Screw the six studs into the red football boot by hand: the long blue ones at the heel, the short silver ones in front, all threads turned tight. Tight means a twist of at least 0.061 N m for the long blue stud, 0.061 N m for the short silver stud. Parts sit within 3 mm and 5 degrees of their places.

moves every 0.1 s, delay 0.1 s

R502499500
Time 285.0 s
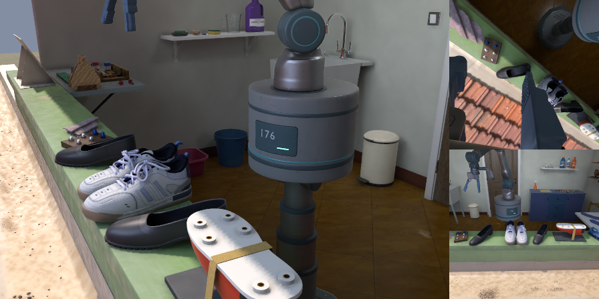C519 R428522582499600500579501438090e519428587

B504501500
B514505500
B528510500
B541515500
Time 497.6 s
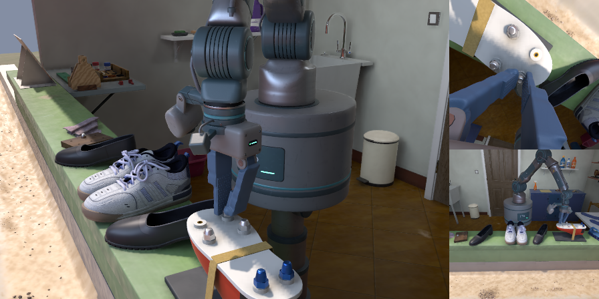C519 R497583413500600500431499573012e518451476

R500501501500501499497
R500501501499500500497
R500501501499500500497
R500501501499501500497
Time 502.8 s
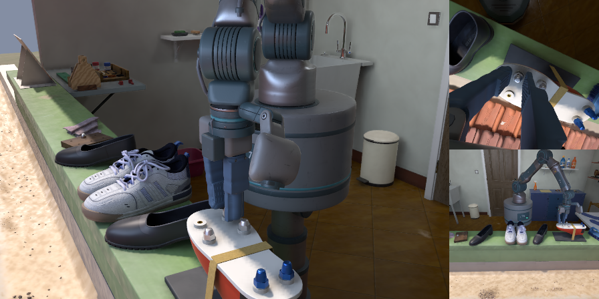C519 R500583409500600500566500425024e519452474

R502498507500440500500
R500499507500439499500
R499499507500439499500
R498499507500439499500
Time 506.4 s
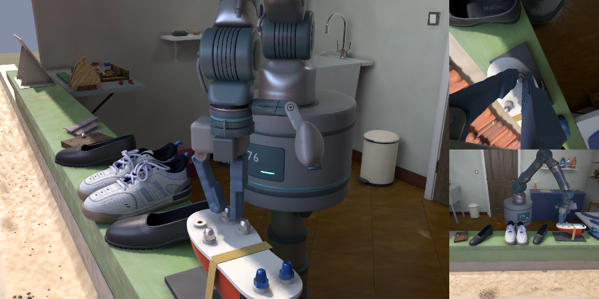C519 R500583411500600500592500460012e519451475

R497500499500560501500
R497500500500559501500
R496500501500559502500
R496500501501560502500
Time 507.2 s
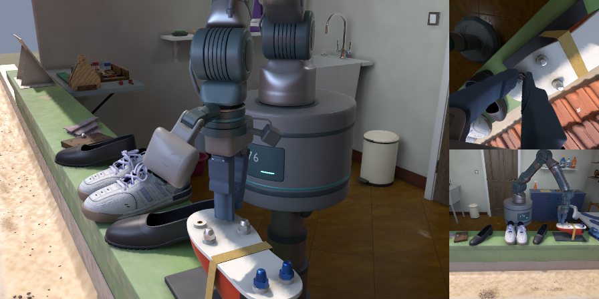C519 R497583410500600499436499423012e517452475

R499500504501548500500
R499500504501534500512
R500500503501519500500
hold
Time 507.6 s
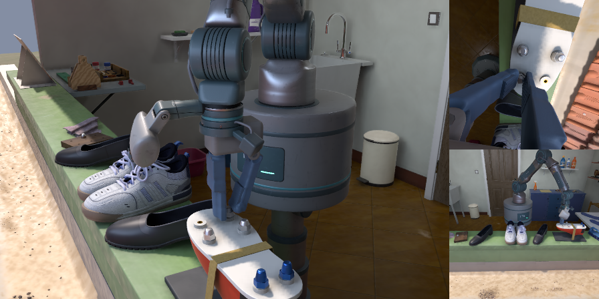C519 R496583411500600499403500475018e517452475

hold
R500500502500498500500
R499500500500491500500
R498499499501481500500
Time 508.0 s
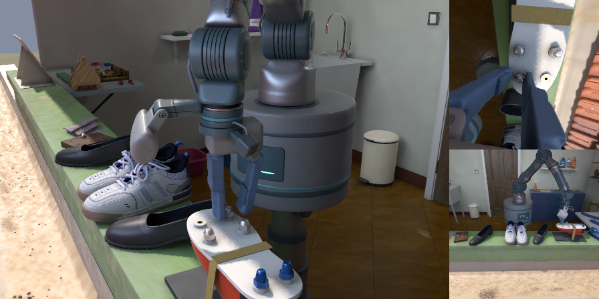C519 R496583411500600499403500476024e517452475

R499498497500463500500
R502498497500448499500
R504498498500440499500
R505498499500439499500
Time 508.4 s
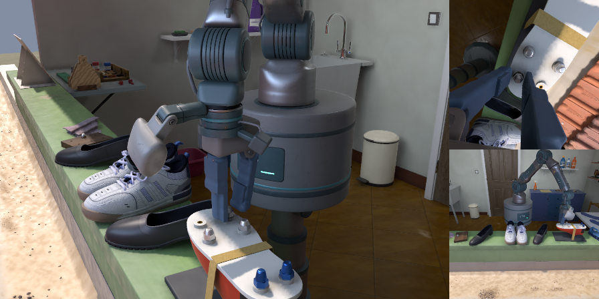C519 R496583409500600501433501426024e517453474

R505499499499439499500
R505499500499439499500
R505499502499439499500
R506498504499439499500
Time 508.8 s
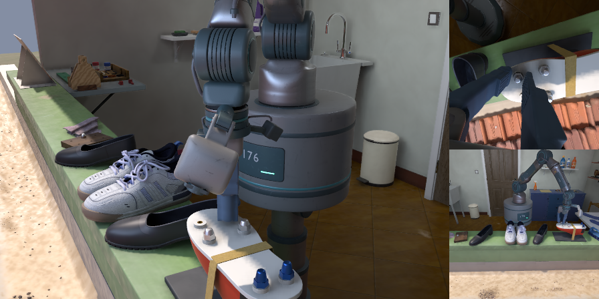C519 R498583408500600500516500401024e519452474

R505498505500439499500
R504498506500440500500
R503499506500440499500
R502498507500439499500
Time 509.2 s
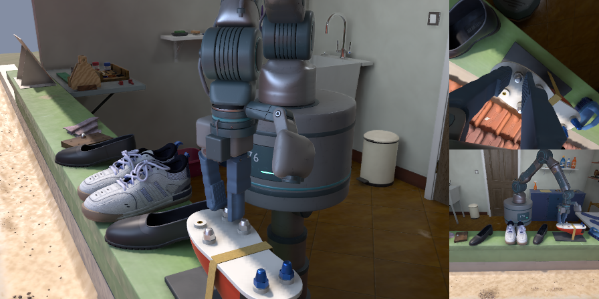C519 R500583410500600500581500441024e519451475

R500498507500439499500
R499499507500439499500
R498499507500439499500
R497499507500440500500
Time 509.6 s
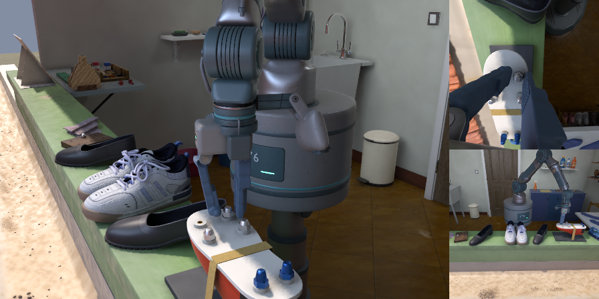C519 R501583412500600500593500537024e519450476

R496498506500440500500
R495499505500439500500
R494499503500439499500
R494499502500439499500
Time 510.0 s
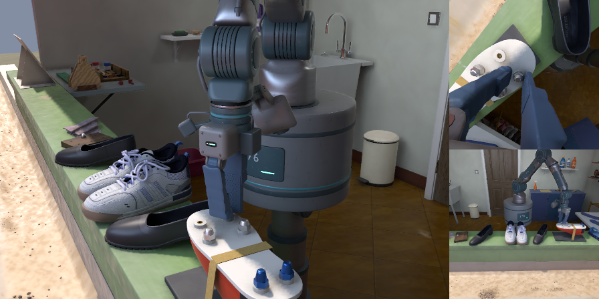C519 R499583414500600500540500592024e519450477

R494498501500439500500
R495499500500442500500
R497499498500455500500
R499499497500470500485
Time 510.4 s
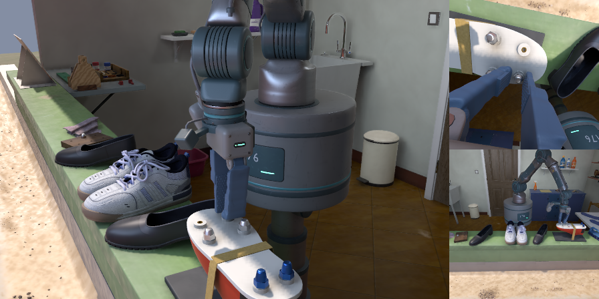C519 R497583414500600500455500589024e517450477

R501500499500485500500
hold
hold
hold
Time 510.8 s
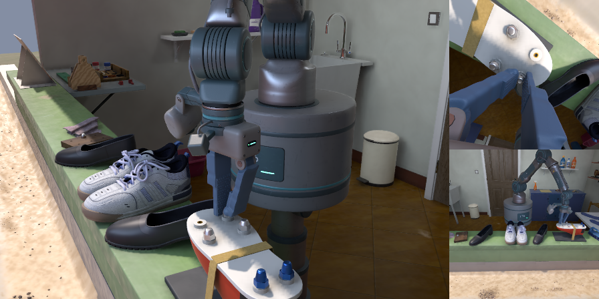C519 R497583413500600501431500573012e517451476

R500501501499500500496
hold
hold
R501501502499512500500
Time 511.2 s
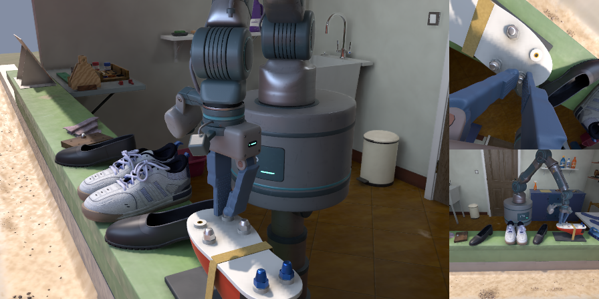C519 R497583413500600501431499572012e517451476

R502501502499525500500
R503501502499539500500
R503501502499550500500
R504501502499555500500
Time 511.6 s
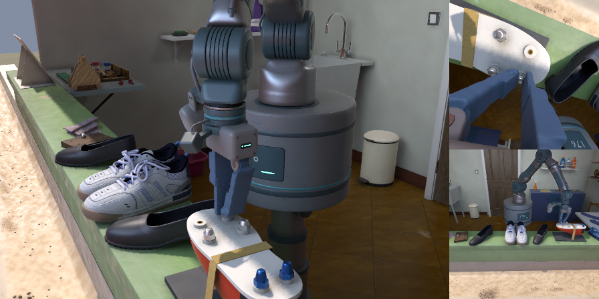C519 R497583413500600501466499594012e518451476

R504500501500556500500
R504500501500556501500
R504500500499556501500
R503500499499556501500
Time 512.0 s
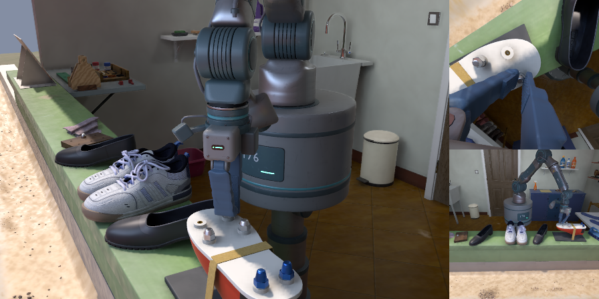C519 R499583413500600501535499594012e518451476

R503500499499555500500
R502500498499555501500
R502500498500556501500
R501500498499556501500
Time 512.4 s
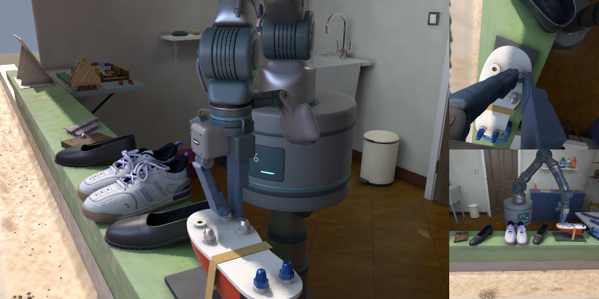C519 R500583412500600501592500540012e519451475

R500500498499556501500
R500500498500556501500
R499500498500556501500
R498500498500556501500
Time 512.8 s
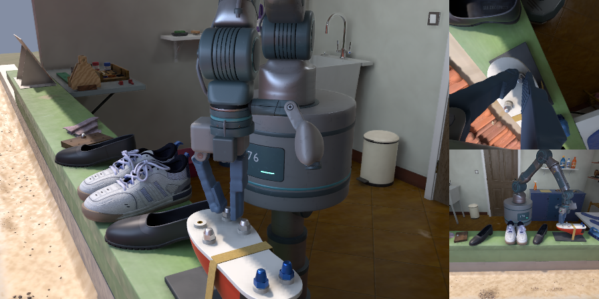C519 R500583410501600500588500452012e519452475

R498500499500555502500
R497500499500555502500
R497500500500555501500
R497500501500549501500
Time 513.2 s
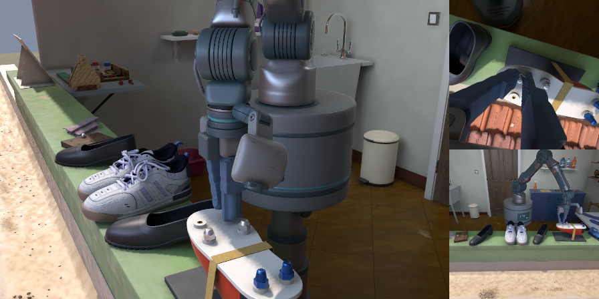C519 R499583410501600500537500407012e518452474

R498500501501541501500
R498500501501532501500
R499500501501525501500
R499500502500518501500
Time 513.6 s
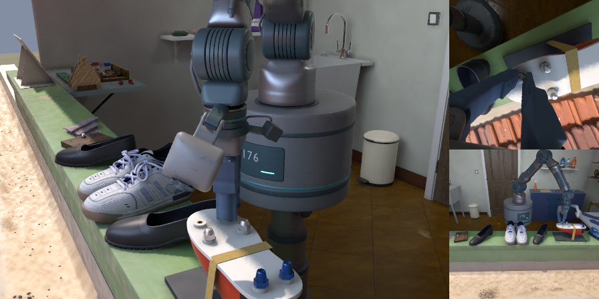C519 R497583409501600500477500403012e518452474

R499500502500514501500
R499500502501509500500
R500501502501504500500
hold
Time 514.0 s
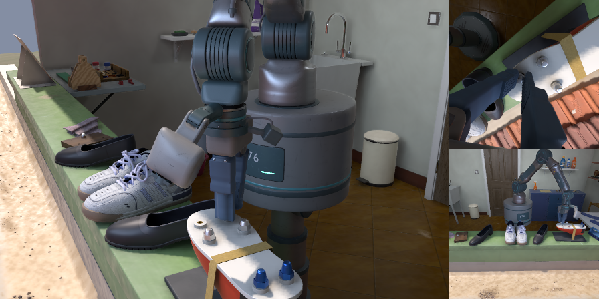C519 R497583409500600499459499409012e518452475

hold
R500499501500500500500
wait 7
R500499501500500500511
hold
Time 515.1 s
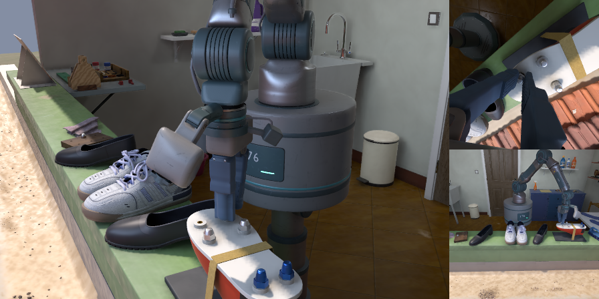C519 R497583409500600499458499409012e518452475

hold
hold
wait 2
R500497501
R499494500501501500500
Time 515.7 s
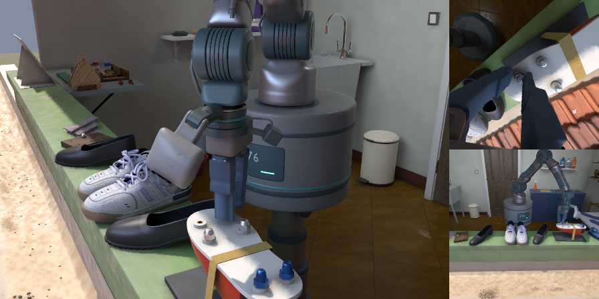C519 R497583409500600499458499409023e518452475

R499486500
R498480503
R491477515
R482479530
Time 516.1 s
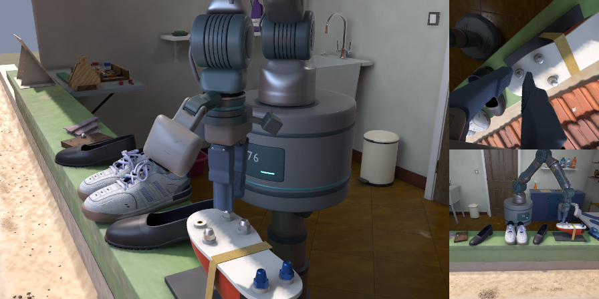C519 R497577410500600500457500409023e518450476

R472484544
R467490553
R465495557
R465498558
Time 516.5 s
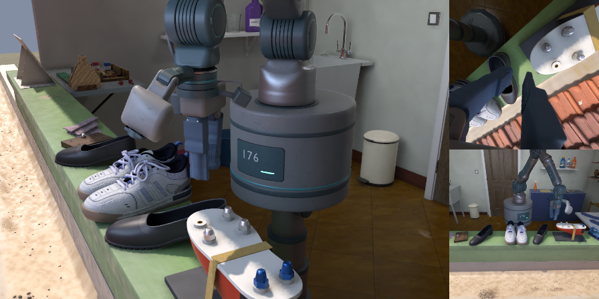C519 R485572428500600499457499410023e515442488

R465500558501499500500
R464501558
R464502557
R465502558
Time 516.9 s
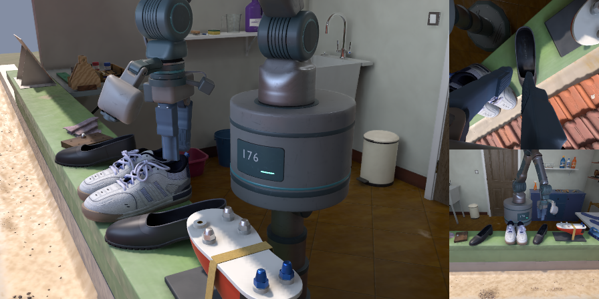C519 R470572452500600499458500409023e508437501

R465503558
R465504557
R464505557
R465505557501499500500
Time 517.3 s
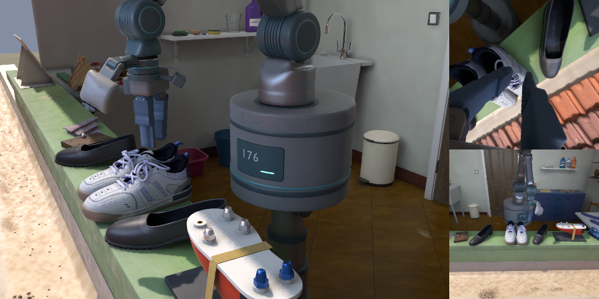C519 R455574476500600499458500409023e501435512

R465505557
R464506557
R464506557
R465507557
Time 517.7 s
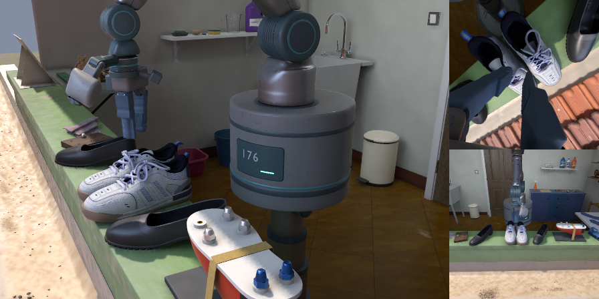C519 R440577501501600499459500409023e492436522

R465507556
R465508556500499501500
R465508556
R465508557501500501500
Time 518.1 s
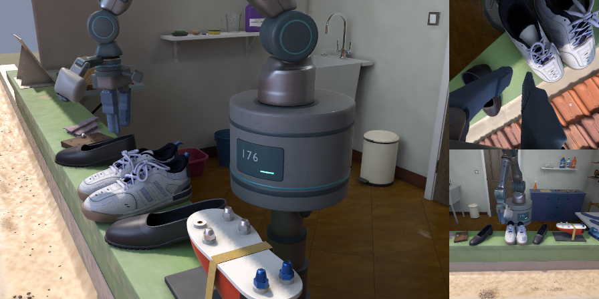C519 R425580524501600499460499409023e482439533

R465509556
R465509556
R464510556
R465510557
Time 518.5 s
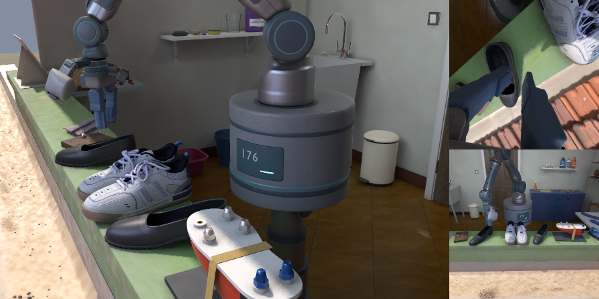C519 R410584548501600499459500409023e473446545

R465511556
R465511556
R465512556
R465513556
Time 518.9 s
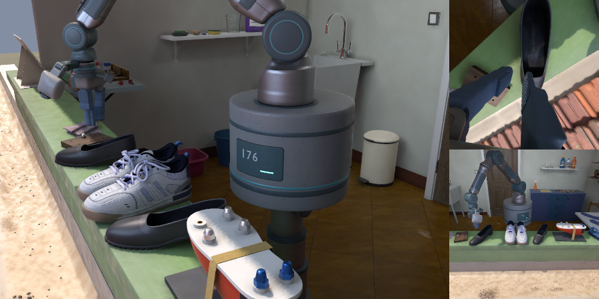C519 R395589572501600500459500409023e463457557

R465515555
R466516553
R471516547
R477515538
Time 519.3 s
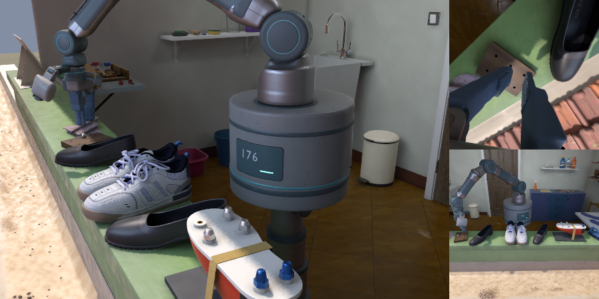C519 R380596597501600500459500409023e453477572

R483513527
R489512518
R494509510
R498506505
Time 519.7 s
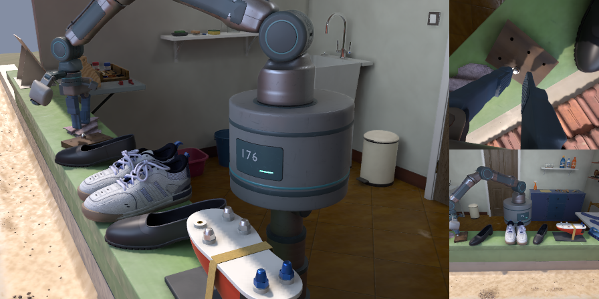C519 R374602606501600500459500409023e450487577

R500502502
hold
R501499500
hold
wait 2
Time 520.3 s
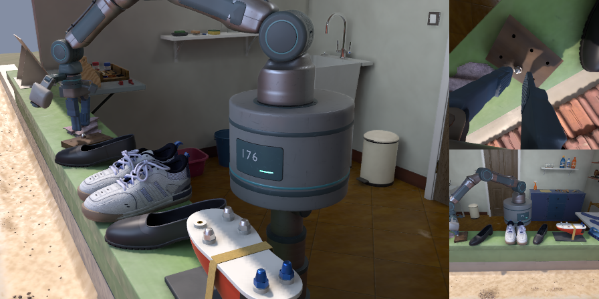C519 R374602606500600500459500409023e449488577

hold
R503499499
hold
R503498499
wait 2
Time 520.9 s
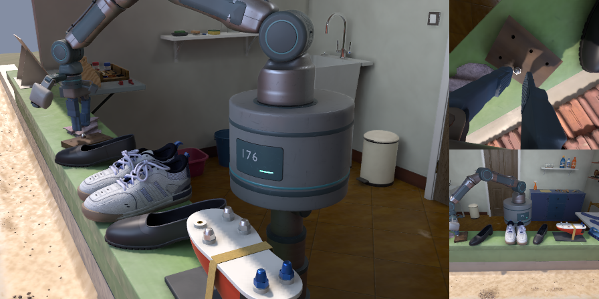C519 R374603606500600500459500409023e450487577

hold
R501499500
hold
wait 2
R504503501499499500500
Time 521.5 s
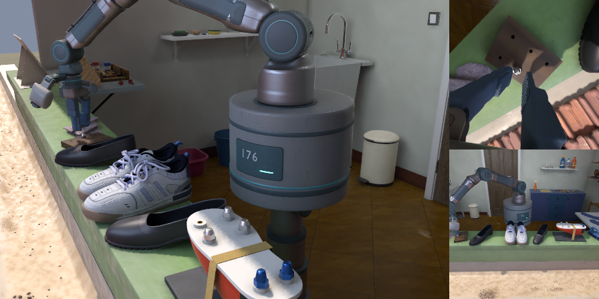C519 R374603606500600500459500409023e450487577

R505509502499497500500
R504512502
R502511501500498500500
R502509500
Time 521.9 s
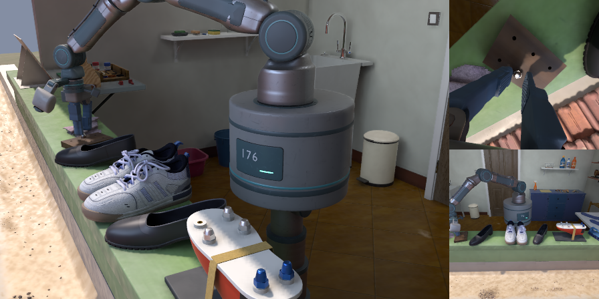C519 R375607606500600500462500407023e449489578

R502507501500500500494
R502504502
R502502502
R502501502
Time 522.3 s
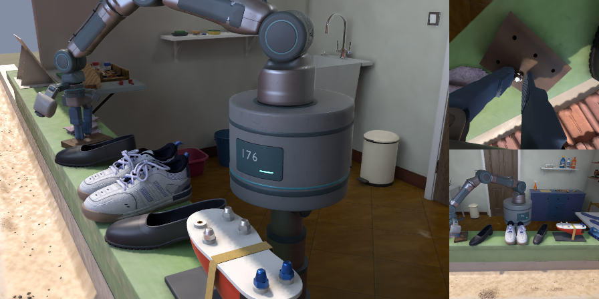C519 R375610607501600500463500407017e448492578

R502500501
R502500500
R502500500500500501493
hold
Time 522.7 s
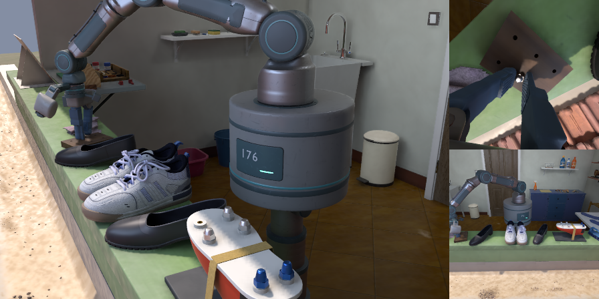C519 R375610607500600500462500407014e448492579

hold
hold
R502496500500500499497
R502491500
